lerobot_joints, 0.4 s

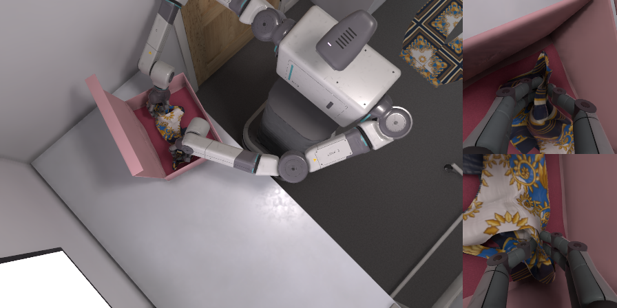R joints 62 92 -78 105 -102 37 -141, 513 -473 42, 48 6 -88, 83 -37 43, 2, tips 0 -11 145, 12 7 147, -12 8 148. L joints 78 -19 -85 48 -136 67 21, 586 -269 42, 47 -15 -87, 52 -75 41, 5, tips 0 17 146, 12 -3 147, -12 -7 146. Torso joints 221. Camera 636 63 1434, -15 -12 -98, -67 74 1
{"right_j1.pos": 61.9, "right_j2.pos": 91.8, "right_j3.pos": -78.1, "right_j4.pos": 104.7, "right_j5.pos": -102.0, "right_j6.pos": 37.0, "right_j7.pos": -140.9, "right_grip.pos": 1, "right_thumb_x.pos": 0.0, "right_thumb_y.pos": -11.4, "right_thumb_z.pos": 145.4, "right_index_x.pos": 11.5, "right_index_y.pos": 7.3, "right_index_z.pos": 147.3, "right_middle_x.pos": -11.5, "right_middle_y.pos": 7.8, "right_middle_z.pos": 148.0, "left_j1.pos": 78.4, "left_j2.pos": -18.8, "left_j3.pos": -84.8, "left_j4.pos": 47.8, "left_j5.pos": -136.2, "left_j6.pos": 66.8, "left_j7.pos": 20.8, "left_grip.pos": 4, "left_thumb_x.pos": 0.0, "left_thumb_y.pos": 16.9, "left_thumb_z.pos": 146.2, "left_index_x.pos": 11.5, "left_index_y.pos": -2.9, "left_index_z.pos": 147.1, "left_middle_x.pos": -11.5, "left_middle_y.pos": -7.2, "left_middle_z.pos": 145.6, "t1.pos": 221.0}

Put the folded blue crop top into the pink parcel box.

{"right_j1.pos": 62.1, "right_j2.pos": 91.6, "right_j3.pos": -77.8, "right_j4.pos": 104.3, "right_j5.pos": -101.6, "right_j6.pos": 37.5, "right_j7.pos": -141.3, "right_grip.pos": 0, "right_thumb_x.pos": 0.0, "right_thumb_y.pos": -11.4, "right_thumb_z.pos": 142.4, "right_index_x.pos": 11.5, "right_index_y.pos": 9.3, "right_index_z.pos": 144.8, "right_middle_x.pos": -11.5, "right_middle_y.pos": 9.3, "right_middle_z.pos": 144.5, "left_j1.pos": 78.6, "left_j2.pos": -19.2, "left_j3.pos": -84.4, "left_j4.pos": 46.8, "left_j5.pos": -136.0, "left_j6.pos": 66.6, "left_j7.pos": 20.0, "left_grip.pos": 6, "left_thumb_x.pos": 0.0, "left_thumb_y.pos": 18.4, "left_thumb_z.pos": 144.7, "left_index_x.pos": 11.5, "left_index_y.pos": -11.4, "left_index_z.pos": 146.6, "left_middle_x.pos": -11.5, "left_middle_y.pos": -16.3, "left_middle_z.pos": 146.0, "t1.pos": 221.0}
